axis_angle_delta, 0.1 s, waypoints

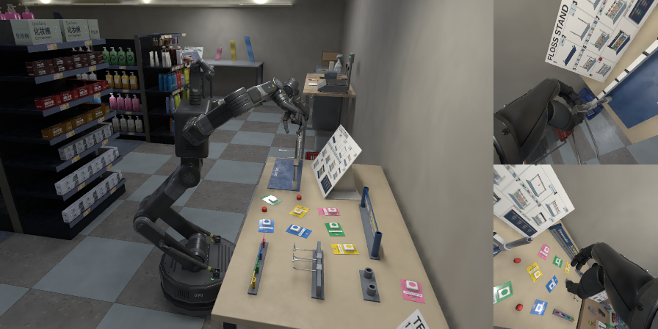R 478 -260 352, -11 -45 -89, 97 -25 1, 32, tips 15 23 124, 23 70 126, 7 70 125, -10 41 66, -22 39 59. L 592 145 282, -13 43 -89, -94 24 25, 14, tips 15 -31 124, 23 -60 125, 6 -60 125, -10 -43 56, -22 -41 51. Base. Camera 180 -1730 827, 5 92 -40, 100 -5 1

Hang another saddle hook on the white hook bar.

right position: -3.0 -6.5 -0.4; rotation: -0.67 0.73 0.11 0.5; gripper: 3.2; thumb: 0.0 0.0 0.0; index: 0.0 -0.1 0.0; middle: 0.0 0.0 0.0; ring: 0.0 0.0 0.0; little: 0.0 0.0 0.0
left position: 1.4 -1.7 -4.6; rotation: 0.92 0.07 -0.38 5.4; gripper: 0.1; thumb: 0.0 -1.2 -0.4; index: -0.1 0.4 -0.2; middle: 0.0 0.6 -0.3; ring: 0.1 0.1 0.0; little: 0.1 0.1 0.0
base: 0.0 0.0 0.0
